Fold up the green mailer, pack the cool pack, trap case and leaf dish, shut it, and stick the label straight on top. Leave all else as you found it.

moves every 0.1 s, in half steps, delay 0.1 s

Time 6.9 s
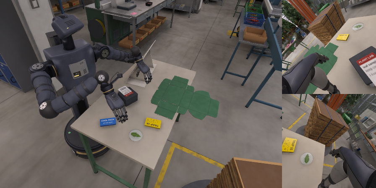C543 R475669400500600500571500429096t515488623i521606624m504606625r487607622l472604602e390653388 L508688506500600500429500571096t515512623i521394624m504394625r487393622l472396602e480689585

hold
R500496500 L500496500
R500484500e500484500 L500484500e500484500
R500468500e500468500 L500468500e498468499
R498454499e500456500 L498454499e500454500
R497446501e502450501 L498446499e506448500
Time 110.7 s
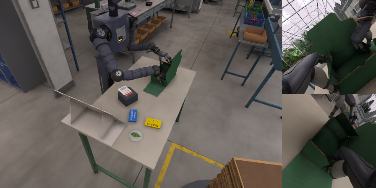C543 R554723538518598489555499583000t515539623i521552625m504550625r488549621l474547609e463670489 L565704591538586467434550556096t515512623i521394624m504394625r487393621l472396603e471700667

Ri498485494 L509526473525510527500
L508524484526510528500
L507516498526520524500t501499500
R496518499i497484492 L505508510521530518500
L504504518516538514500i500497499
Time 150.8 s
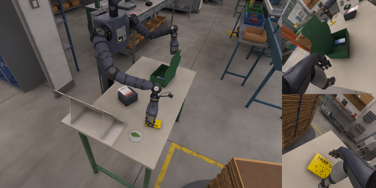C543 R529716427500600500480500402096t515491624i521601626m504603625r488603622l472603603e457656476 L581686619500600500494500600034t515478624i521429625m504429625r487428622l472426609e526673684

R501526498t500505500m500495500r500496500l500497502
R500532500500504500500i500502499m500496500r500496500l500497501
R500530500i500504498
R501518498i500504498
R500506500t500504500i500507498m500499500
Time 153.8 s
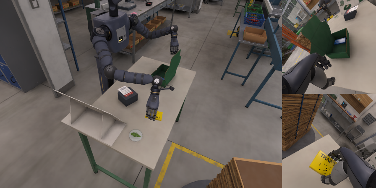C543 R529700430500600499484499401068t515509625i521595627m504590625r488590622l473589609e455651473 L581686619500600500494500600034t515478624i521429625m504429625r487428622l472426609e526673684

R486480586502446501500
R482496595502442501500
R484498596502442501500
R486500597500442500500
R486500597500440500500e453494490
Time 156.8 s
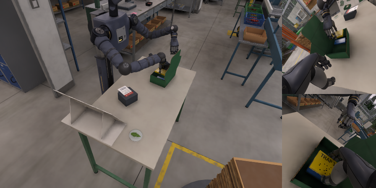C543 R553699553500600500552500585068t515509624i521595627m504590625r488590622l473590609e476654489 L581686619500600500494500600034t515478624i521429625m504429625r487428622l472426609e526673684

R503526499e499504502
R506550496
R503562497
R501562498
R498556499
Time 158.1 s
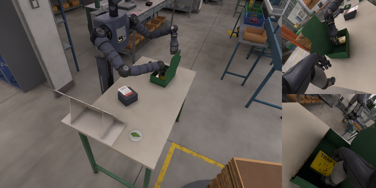C543 R554718553500600500552500585069t515509624i521595627m504590625r488590622l473590609e475662493 L581686619500600500494500600034t515478624i521429625m504429625r487428622l472426609e526673684

Rt500498500i500502500m500502500r500503500l500502499
Rt500497500m500503500r500504500l500503499
Rt500496500m500504500r500505500l500504499
Rt500490500i500505499m500506500r500505500l500506498
Rt500491500i500507498
hold
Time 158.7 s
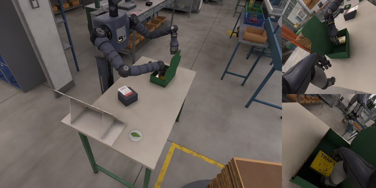C543 R554718553500600500552500585079t515503625i521598627m504595625r488596622l473594607e475662493 L581686619500600500494500600034t515478624i521429625m504429625r487428622l472426609e526673684

Ri500501500
Ri500497500
Ri500495500l500501500
Ri500499500
hold
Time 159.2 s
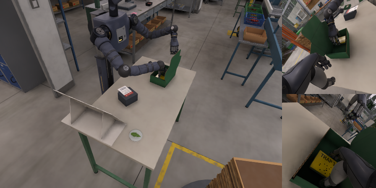C543 R554718553500600500552500585086t515496624i521597627m504598625r488598622l473598606e475662493 L581686619500600500494500600034t515478624i521429625m504429625r487428622l472426609e526673684

hold
R497464501
R495426503
R496410501
R496418501e508458482
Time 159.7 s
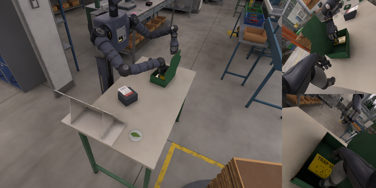C543 R553708553500600500552500585085t515496624i521596627m504598625r488598622l473597606e475659491 L581686619500600500494500600034t515478624i521429625m504429625r487428622l472426609e526673684

R497448501
hold
R500500500
hold
R497496497500502500500t500494499i500508498m500506500r500506500l499506497
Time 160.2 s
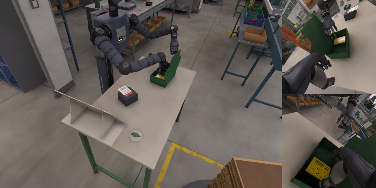C543 R553699553500600500552500585085t515496624i521596627m504598625r488598622l473597606e476653488 L581686619500600500494500600034t515478624i521429625m504429625r487428622l472426609e526673684

R483484482500512500500t500491499i500510497m500509500r500509500l499507496
R467474461500524500500m500507500
R447480440500538500500
R435490425500548500500
R428498419500552500500
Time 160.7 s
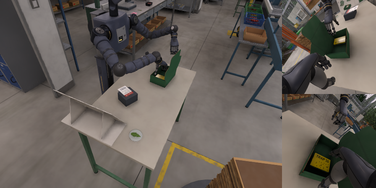C543 R544695544500600500569500572096t515488623i521603625m504606625r488606622l473601604e468652480 L581686619500600500494500600034t515478624i521429625m504429625r487428622l472426609e526673684

R430500419500554500500l499504498
R433500418500552500500
R436498415499552502500
R441498412501552503500
R446500410502550501500e413474477
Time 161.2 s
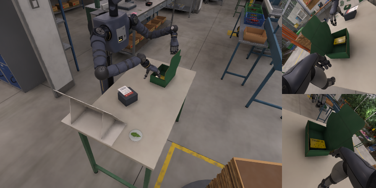C543 R526694522500600500595500531096t515488623i521603625m504606625r488606622l472605602e440651468 L581686619500600500494500600034t515478624i521429625m504429625r487428622l472426609e526673684

R452500406500548500500e417472483
R459500402499546502500
R466502400499544502500
R471502397499542502500
R476500395500542500500
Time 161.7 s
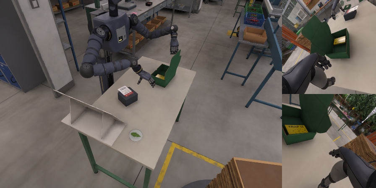C543 R515694496500600500599500488096t515488623i521604625m504606625r488606622l472605602e419644464 L581686619500600500494500600034t515478624i521429625m504429625r487428622l472426609e526673684

R481500394500540500500
R485500396500538500500
R485500394497538501500
R485502394497540501500
R485502396500540500500
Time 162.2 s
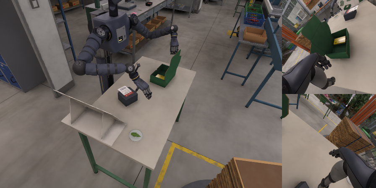C543 R510694467500600500588500453096t515488623i521604625m504606625r488606622l472605602e409640464 L581686619500600500494500600034t515478624i521429625m504429625r487428622l472426609e526673684

R485500396500538500500
R485500394498538499500e499490497
R485502394498538499500
R485504396500538500500
R486512398500538500500
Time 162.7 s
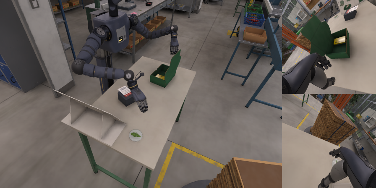C543 R505695439500600500566500425096t515488623i521604625m504606625r488606622l472605602e408638463 L581686619500600500494500600034t515478624i521429625m504429625r487428622l472426609e526674684

R486520398498538499500
R486530398497538501500
R487536401499536502500
R488542405500534500500
R488548416498532499500
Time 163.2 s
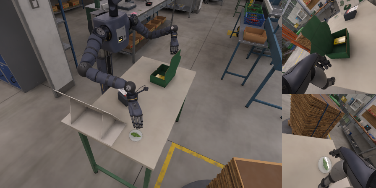C543 R501702412500600501536501407096t515488623i521604625m504606625r488606622l472605602e416642463 L581686619500600500494500600034t515478624i521429625m504429625r487428622l472426609e526674684

R493562445498522499500
R498568476e529522508
R500548494497502501500
hold
R501502503
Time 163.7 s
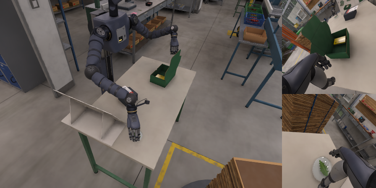C543 R500716401500600500523500403096t515488623i521604625m504606625r488606622l472605602e425648465 L581686619500600500494500600034t515478624i521429625m504429625r487428622l472426609e526673684

hold
hold
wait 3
R501500498
hold
R502500501
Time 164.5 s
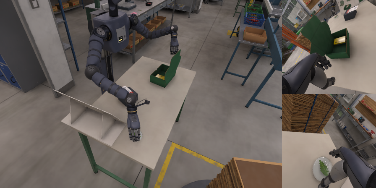C543 R500716401500600500523500403096t515488623i521604625m504606625r488606622l472605602e426649465 L581686619500600500494500600034t515478624i521429625m504429625r487428622l472426609e526673684

hold
R500506500
R498520499
R499530497
R501534498
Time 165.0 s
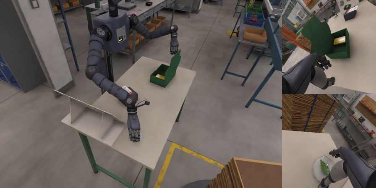C543 R500719401500600500523500403096t515488623i521604625m504606625r488606622l472605602e426649465 L581686619500600500494500600034t515478624i521429625m504429625r487428622l472426609e526673684

R501524498
R498512499
hold
hold
hold
Rt500509502i500495501m500495500r500495500l500496502
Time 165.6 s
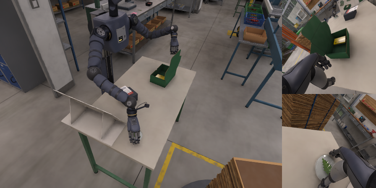C543 R500723401500600500523500403096t515488623i521604625m504606625r488606622l472605602e428652466 L581686619500600500494500600034t515478624i521429625m504429625r487428622l472426609e526673684

Ri500495501
Rt500507501i500497500m500495500
Rt500499500i501506498m500495500r500496500
Rm500495500r500496500
Rm500495500r500496500l500504498
